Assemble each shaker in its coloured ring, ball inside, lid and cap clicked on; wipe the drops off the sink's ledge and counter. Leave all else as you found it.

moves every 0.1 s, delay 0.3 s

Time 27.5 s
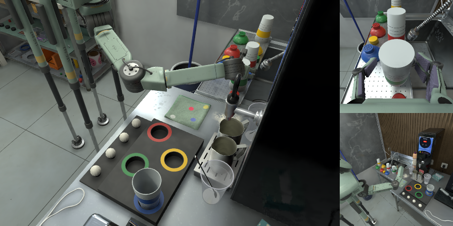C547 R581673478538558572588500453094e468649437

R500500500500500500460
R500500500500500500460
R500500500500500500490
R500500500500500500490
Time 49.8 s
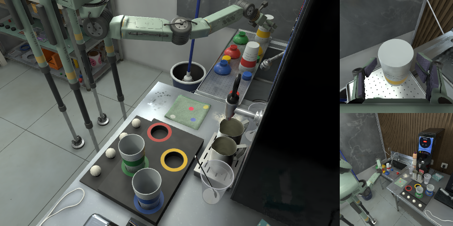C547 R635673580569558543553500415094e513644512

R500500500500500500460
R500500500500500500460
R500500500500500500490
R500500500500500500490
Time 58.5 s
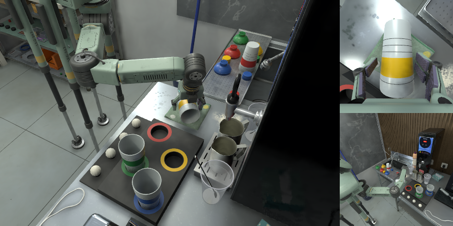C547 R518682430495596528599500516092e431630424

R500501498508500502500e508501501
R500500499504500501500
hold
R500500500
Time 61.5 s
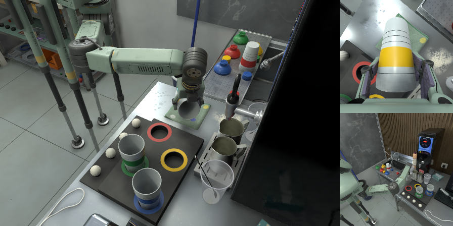C547 R516665416497597523599500515072e432616426

R493484472480500497500
R493487473480500497500
R493489473480499497500
R492492472480500497500e483493503
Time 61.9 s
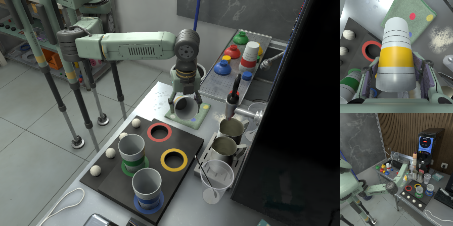C547 R513657404501600494599500515072e425608428

R492493472480500497500e484498502
R493496473480500497500e484499502
R493498473480500497500e486507499
R493500473480500497500e485514497
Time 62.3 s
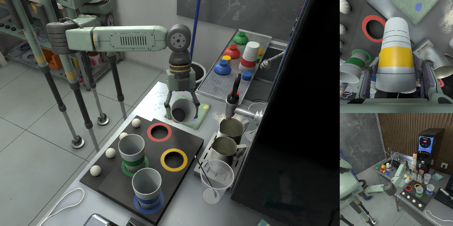C547 R510652393506594465599500516072e418603430

R493501472480500497500e484512498
R493501473480500497500e487506500
R493503475481500497500
R494508480484500498500
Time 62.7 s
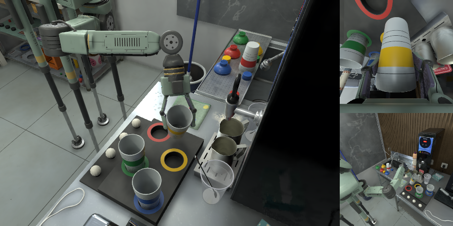C547 R507651381510579440599500516072e412606429

R496511486489499499500
R498508494
R499504498499500499500
hold
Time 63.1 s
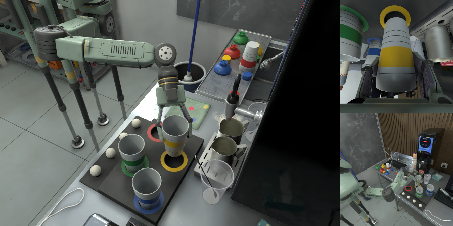C547 R505653371512561421599500516072e407609429

hold
hold
R500503500
R500508499501500501500
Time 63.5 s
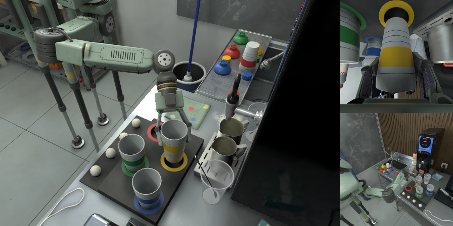C547 R504655369514557419599500516072e407610429

R501515498
R501520499
R501521500
R501519500
R500515500501500500500
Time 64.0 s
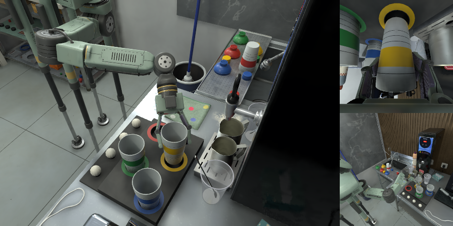C547 R504658368513558419599500516072e407612428

R500510500
hold
R500502501
hold
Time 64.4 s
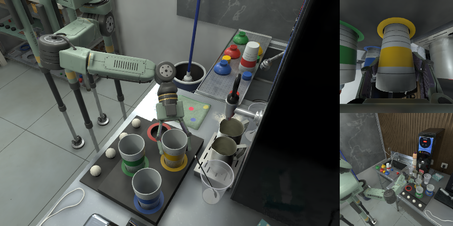C547 R505666368513558420599500516072e408615427

R500502500
R500502500500500500525
hold
hold
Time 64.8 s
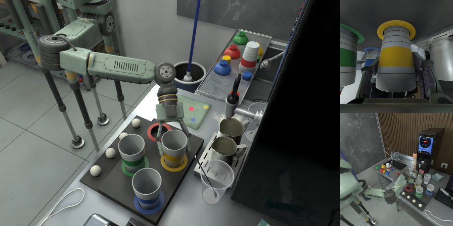C547 R505667368513558420599500516072e408616427

R500500499
hold
hold
hold
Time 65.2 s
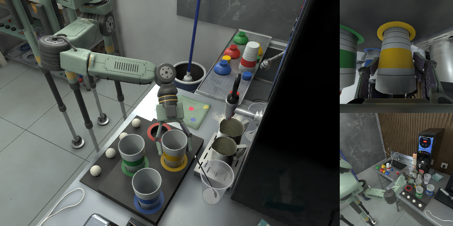C547 R505668368513558420599500516083e408616427

hold
R499493505
R499486511501500500500
R499476521502500499500
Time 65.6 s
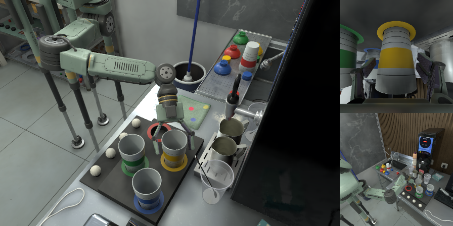C547 R505667368513558420599500516098e408616427

R501470530503500499496e495485505
R504471537506501498500
R508478540509502496500
R513486543513502494500
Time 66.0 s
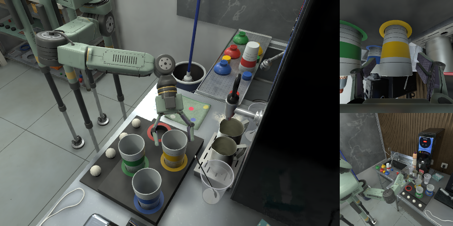C547 R504660375514559421599499516098e407613428

R518493545516502493500
R521500547519502493500
R524503549520502492500
R524504549521502492500e518515493
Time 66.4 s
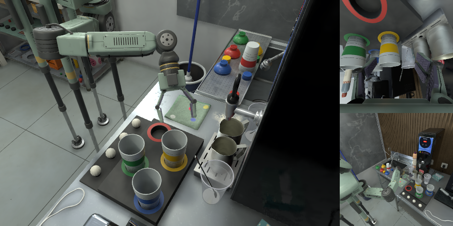C547 R508652392516569430599490514094e407608429

R525504549521502491500
R526505549521502491500
R526505548521502492500
R528504547521502493500
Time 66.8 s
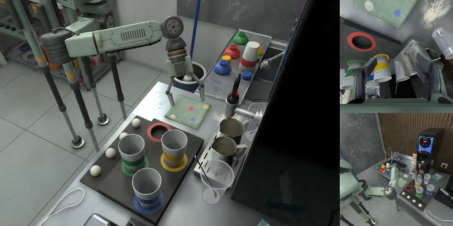C547 R517653412523584451597477506094e413611428

R529503546521502494500
R531504546522503495500
R531504544521503495500
R533503543521502496500
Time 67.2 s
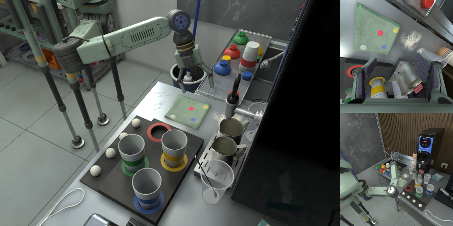C547 R528654432532592476594466494094e422617425

R534503541521502497500e534522502
R537503541522503498500
R538503540522503498500
R539502538521502499500
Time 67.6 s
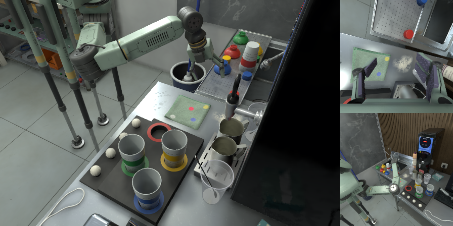C547 R541656450536593503591465480094e434624425

R540502538521502499500
R542503538522502500500
R542503536522503500500
R542502536522503501500
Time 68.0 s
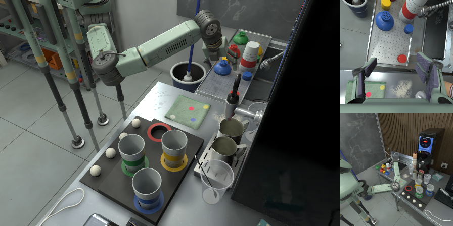C547 R557656467538587530590472467094e449632428

R541502536521502501500
R541502536521502500500
R540504534521502500500
R531508527515502500500
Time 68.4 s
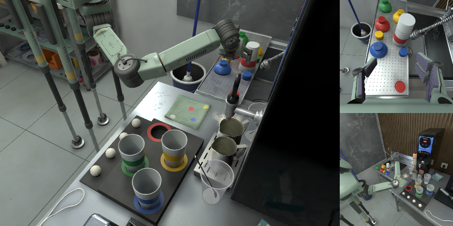C547 R575658483537575555589487457094e465640435

R519512519509502499500
R509509510
hold
hold
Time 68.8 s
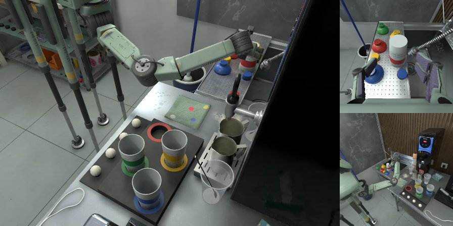C547 R589660496538559571588500453094e479648444

hold
hold
hold
hold
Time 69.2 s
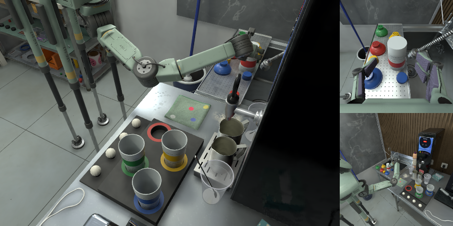C547 R590662498539557572588500453094e480651446

R503503504
R505506508
R510512516
R513517522
R515520525
R515519525
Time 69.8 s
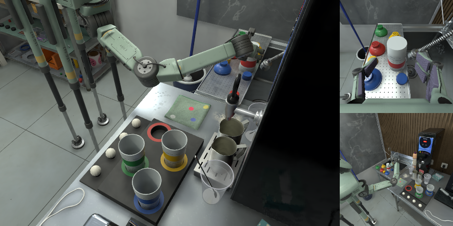C547 R591663499539557572588500453094e481651447

R511514518
R506509511
R503504505
hold
